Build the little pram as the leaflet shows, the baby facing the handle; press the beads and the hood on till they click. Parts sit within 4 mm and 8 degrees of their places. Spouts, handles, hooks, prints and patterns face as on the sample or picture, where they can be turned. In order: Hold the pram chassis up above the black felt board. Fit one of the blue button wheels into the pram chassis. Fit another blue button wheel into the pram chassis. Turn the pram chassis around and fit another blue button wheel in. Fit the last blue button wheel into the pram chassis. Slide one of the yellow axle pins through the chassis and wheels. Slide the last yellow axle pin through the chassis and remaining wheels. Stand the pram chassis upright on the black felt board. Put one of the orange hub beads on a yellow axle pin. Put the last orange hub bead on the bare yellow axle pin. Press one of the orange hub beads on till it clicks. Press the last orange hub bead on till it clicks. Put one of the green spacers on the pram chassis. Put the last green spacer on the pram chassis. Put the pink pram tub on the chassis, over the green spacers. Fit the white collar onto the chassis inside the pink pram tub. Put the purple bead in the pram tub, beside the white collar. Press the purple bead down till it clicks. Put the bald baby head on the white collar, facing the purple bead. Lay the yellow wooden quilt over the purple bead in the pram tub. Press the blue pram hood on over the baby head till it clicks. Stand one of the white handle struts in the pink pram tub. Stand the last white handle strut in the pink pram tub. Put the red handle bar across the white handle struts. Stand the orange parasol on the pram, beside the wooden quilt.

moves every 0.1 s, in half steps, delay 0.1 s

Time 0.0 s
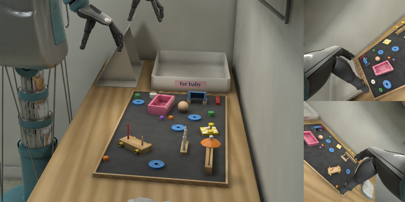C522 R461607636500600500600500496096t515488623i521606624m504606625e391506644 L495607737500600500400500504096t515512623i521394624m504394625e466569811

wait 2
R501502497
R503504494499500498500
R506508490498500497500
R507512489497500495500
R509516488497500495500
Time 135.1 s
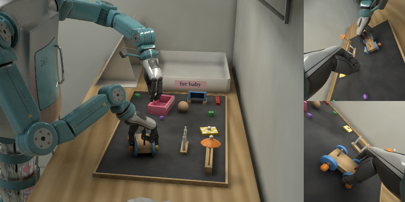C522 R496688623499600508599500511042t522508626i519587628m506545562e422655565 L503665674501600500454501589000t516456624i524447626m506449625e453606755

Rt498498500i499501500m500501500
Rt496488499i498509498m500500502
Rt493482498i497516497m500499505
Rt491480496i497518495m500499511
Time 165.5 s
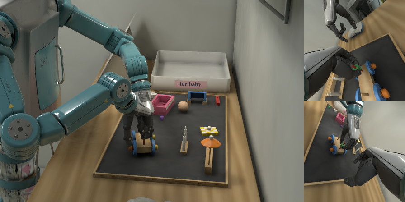C522 R491665589500600500568500573039t515509624i515584626m506544574e421635528 L495679624502600498465503594015t515468624i524438625m506438626e469627718

L500524500
L500514500t500493498i499503499m500505498
Lt500498500i500501500m500502500
Lt500501500i500499500m500499500
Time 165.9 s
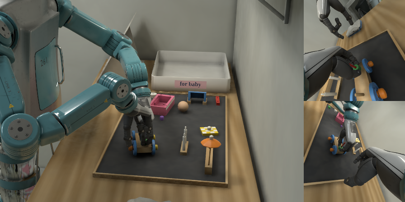C522 R491665589500600500568500573039t515509624i515584626m506544574e421635528 L495683624502600498465503594015t515468624i524438625m506438626e468628717

Lt500501500i500498500
Lt500502500i500498500m500498500
Lt500502500i500497500m500497500
Lt500505500i500495500m500494500
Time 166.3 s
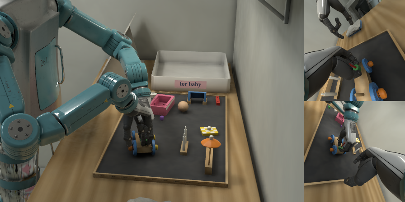C522 R491665589500600500568500573039t515509624i515584626m506544574e421635528 L495683624502600498465503594020t515471625i524435625m506436626e468628717

Lt500504500i500497500
Lm500497500
hold
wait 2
L500488500
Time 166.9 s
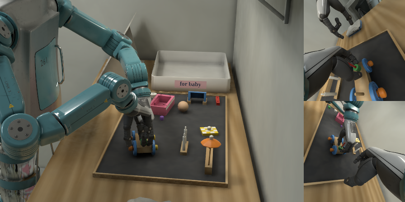C522 R491665589500600500568500573039t515509624i515584626m506544574e421635528 L495683624502600498465503594028t515474625i524432625m506431626e468628717

L500476500
L500458500
L500444500
L500434498
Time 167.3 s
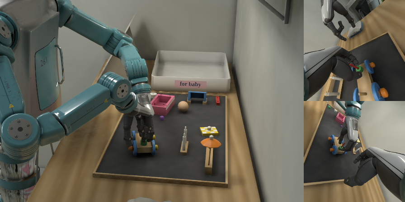C522 R491665589500600500568500573039t515509624i515584626m506544574e421635528 L495676624502600498465503594028t515474625i524432625m506431626e470625718

L500434498e519466504
L500446500
L500462502
L500480500
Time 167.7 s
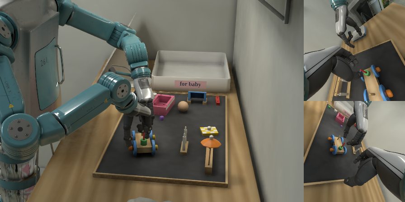C522 R491665589500600500568500573039t515509624i515584626m506544574e421635528 L495664624502600498465503594028t515474625i524432625m506431626e473619719

L500494500
hold
hold
E508500
E531500
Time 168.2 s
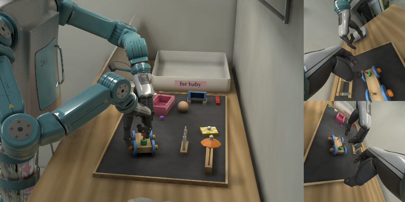C522 R491665589500600500568500573039t515509624i515584626m506544574e421635528 L495662624502600498465503594028t515474625i524432625m506431626e473619719

E558500
E574500
E567500
E543500
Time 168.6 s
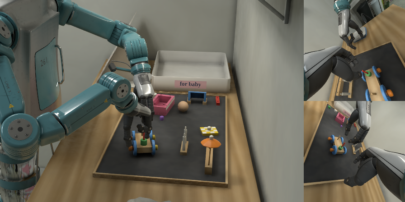C522 R491665589500600500568500573039t515509624i515584626m506544574e421635528 L495662624502600498465503594028t515474625i524432625m506431626e473619719

hold
hold
hold
hold
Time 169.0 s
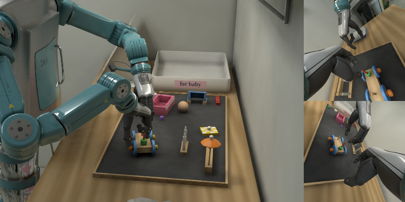C522 R491665589500600500568500573039t515509624i515584626m506544574e421635528 L495662624502600498465503594028t515474625i524432625m506431626e473619719

hold
hold
L499502518500506500500t500501500i500499500
L498504541500512500500
L495508569500522500500
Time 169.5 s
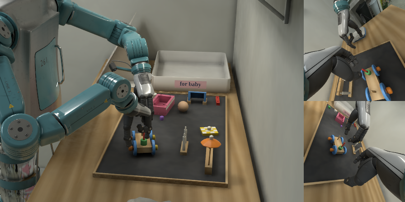C522 R491665589500600500568500573039t515509624i515584626m506544574e421635528 L495663628502600498469503595029t515475624i524431625m506431626e472618723

L493512591502530500500
L492514603502534500500
L492514605502536500500
L494514606502536500500
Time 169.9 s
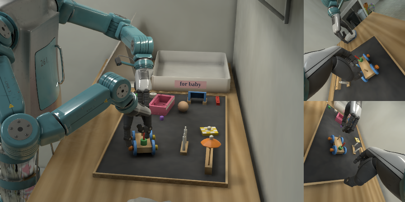C522 R491665589500600500568500573039t515509624i515584626m506544574e421635528 L493665649502600498493502600029t515475624i524431625m506431626e465614740

L496514606502536500500
L494514606502536500500
L494514606502536500500
L494514606502536500500
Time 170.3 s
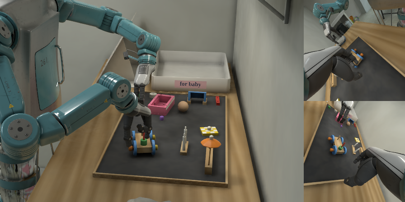C522 R491665589500600500568500573039t515509624i515584626m506544574e421635528 L492668672502600499519501598029t515475624i524431625m506431626e456610751

L494514606502536500500
L494514606502534500500e475480527
L494516606502534500500e478480523
L494514606502536500500
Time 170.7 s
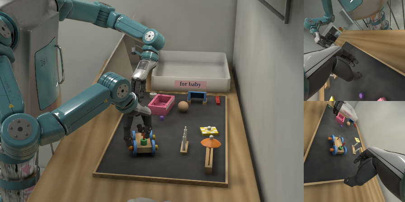C522 R491665589500600500569500573039t515509624i515584626m506544574e421635528 L491671692501600499540501591029t515475624i524431625m506431626e451608756

L492516605502536500500
L494514604502536500500
L494514606502536500500
L494514606502536499500
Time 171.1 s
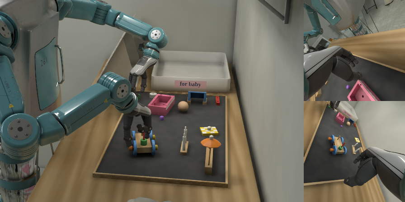C522 R491665589500600500568500573039t515509624i515584626m506544574e421635528 L489674718501600499566501575029t515475624i524431625m506431626e446605760

L494514606502536499500
L494514606502536500500
L495516602502534500500
L496526588502530500500
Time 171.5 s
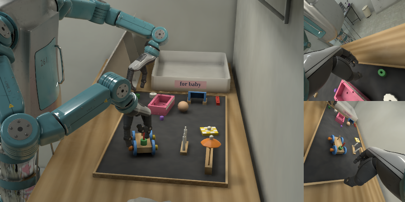C522 R491665589500600500568500573039t515509624i515584626m506544574e421635528 L487677741500600499583500556029t515475624i524431625m506431626e445605761

L497536569504524501500e515506489
L498536539504514499500
L501528513
L500516500
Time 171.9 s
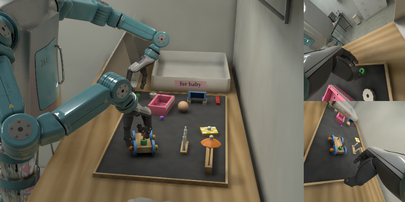C522 R491665589500600500568500573039t515509624i515584626m506544574e421635528 L487684750500600500589500547029t515475624i524431625m506431626e447607759

hold
L500500498500500500500
L500500500
hold
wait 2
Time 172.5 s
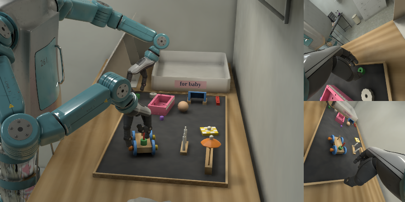C522 R491665589500600500568500573039t515509624i515584626m506544574e421635528 L487685750500600500589500546029t515475624i524431625m506431626e448607759

L502514500
L504528501
L502532500
L500526500
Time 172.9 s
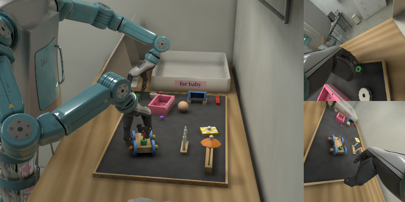C522 R491665589500600500569500573039t515509624i515584626m506544574e421635528 L487689750500600500589500546029t515475624i524431625m506431626e449609757

L500516500
hold
hold
Lt500497500i500501501m500504500
Lt500494500i500503501m500506500
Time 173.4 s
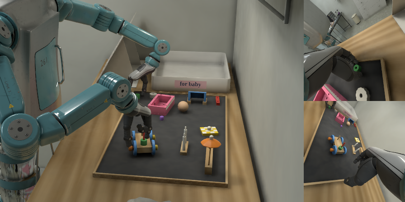C522 R491665589500600500568500573039t515509624i515584626m506544574e421635528 L487691750500600500589500546029t515475624i524432625m506431626e450611756

Li500504500m500506499
Lt500495500i500506500m500506499
Lt500496500i500506500m500506500
Lt500500499i500505500m501500500
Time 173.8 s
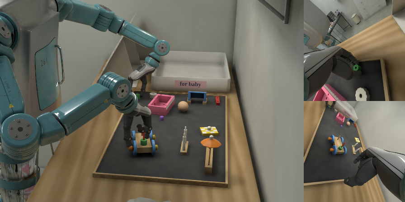C522 R491665589500600500568500573039t515509624i515584626m506544574e421635528 L487691750500600500589500546017t515470625i524437626m506438625e450611756

Lt500496499i500501499m500501499
Lt501491498i500502499m500502498
Lt501489497m500504498
Lt501492498i499503499
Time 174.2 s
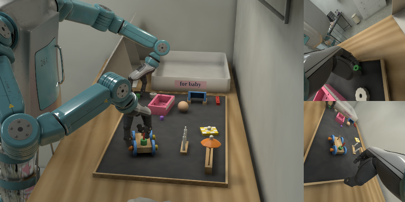C522 R491665589500600500568500573039t515509624i515584626m506544574e421635528 L487691750500600500589500546016t515469624i524438626m506438625e450611756

Li499504498
Lm500505498
Li499504499
hold
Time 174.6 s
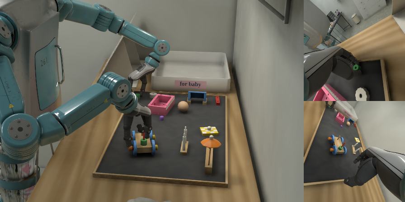C522 R491665589500600500568500573039t515509624i515584626m506544574e421635528 L487691750500600500589500546015t516468624i524438625m507438625e450611756

Lt500492498
L500498500
L500488500i499505499
L500474498
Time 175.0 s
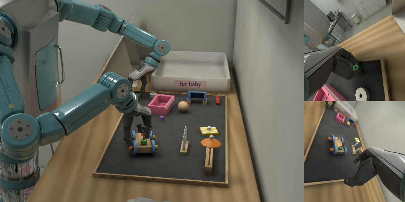C522 R491665589500600500568500573039t515509624i515584626m506544574e421635528 L487691750500600500589500546015t516468624i524438625m507438625e450611756

L502456486500496502500t500491498
L502444468500492502500m499505498
L504454437500486500500
L506474411500478500500
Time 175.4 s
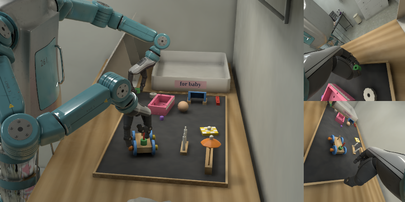C522 R491665589500600500568500573039t515509624i515584626m506544574e421635528 L487683747500600500587500549015t515468624i524439626m506438625e448607759

L507484399500474500500
L506486396500476502500t501490497i499505498m500506498
L506486396498476501500e513502491
L505488398498474500500e515502489
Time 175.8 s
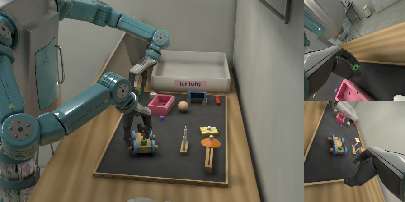C522 R491665589500600500569500573039t515509624i515584626m506544574e421635528 L489678724500600501576500564015t515468624i524439625m506439625e449607758

L505486398500474500500m500505498e516506487
L505486398500474500500e519510482
L508486397498474500500e522512479
L508486397498476500500e525512475
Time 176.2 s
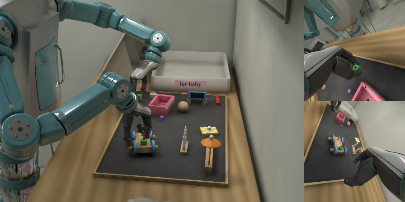C522 R491665589500600500568500573039t515509624i515584626m506544574e421635528 L490675704500600501564499576015t516468624i524439625m506439625e452608756

L506486396498476500500e528512472
L506486396500474500500
L505486398500474500500
L507486399498474500500
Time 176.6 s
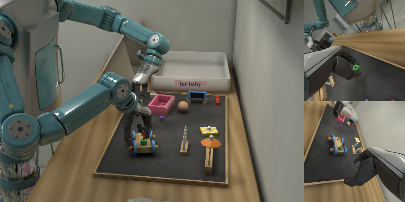C522 R491665589500600500568500573039t515509624i515584626m506544574e421635528 L491672682500600501549499587015t516468624i524439625m506439625e458611749

L507486399498476500500
L505486398500476500500
L506486396500474500500e536506447
L507488401498474500500e535504445
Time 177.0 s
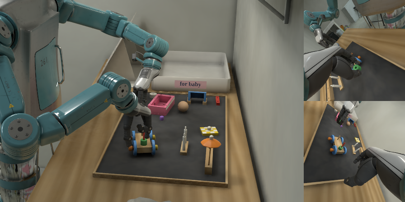C522 R491665589500600500569500573039t515509624i515584626m506544574e421635528 L493669657499600501530499595015t516468624i524439625m506439625e467614736

L506504419498480500500e525510451
L503520441500486500500
L502526469500492500500
L501522490
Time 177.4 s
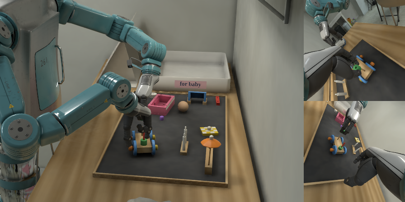C522 R491665589500600500568500573039t515509624i515584626m506544574e421635528 L494670642499600501518499598015t516468624i524439625m506439625e471616728

L500512500
hold
hold
hold
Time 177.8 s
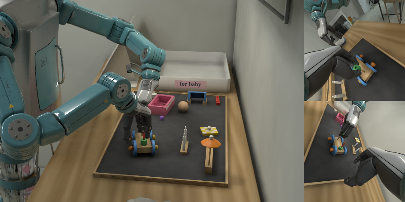C522 R491665589500600500568500573039t515509624i515584626m506544574e421635528 L494673640499600500516500599015t516468624i524439625m506439625e470617727

hold
L500504502
L498508500500500498500
L498512500
L498514500499500498500
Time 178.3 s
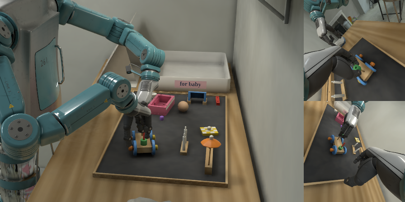C522 R491665589500600500568500573039t515509624i515584626m506544574e421635528 L494674640500600501517499599015t516468624i524439625m506439625e470618727

L500522500
L500530500
L500534500
L500530500
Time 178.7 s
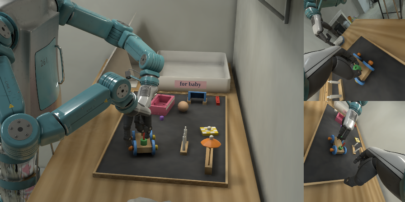C522 R491665589500600500569500573039t515509624i515584626m506544574e421635528 L494679640501600500516500599015t516468624i524439625m506439625e469620727

L500520500
L500512500t500492498i500504499m500504499
Lt500497500i500501500m500501500
Lt500501500i500499500m500499500
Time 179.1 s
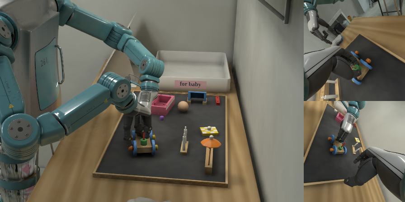C522 R491665589500600500568500573039t515509624i515584626m506544574e421635528 L494683640501600500516500599015t515469625i524439625m506438625e468622726

Lt500501500i499499500m500499500
Lt500502500i500498500m500498500
Lt500502500i500497500m500498500
Lt500505500i500495500m500495500
hold
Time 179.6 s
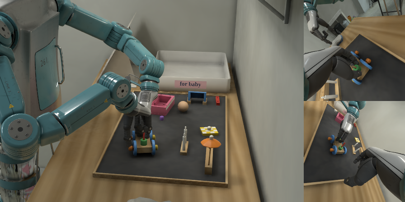C522 R491665589500600500568500573039t515509624i515584626m506544574e421635528 L494683640501600500516500599021t515471625i524435625m506436626e468622726

Lt500503500
hold
hold
hold
L500488500
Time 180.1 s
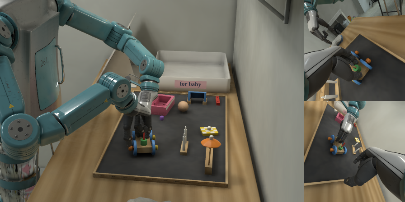C522 R491665589500600500568500573039t515509624i515584626m506544574e421635528 L494683640501600500516500599028t515475625i524432625m506432626e468622726

L500472500
L501450504
L501434511
L507428531e504460532
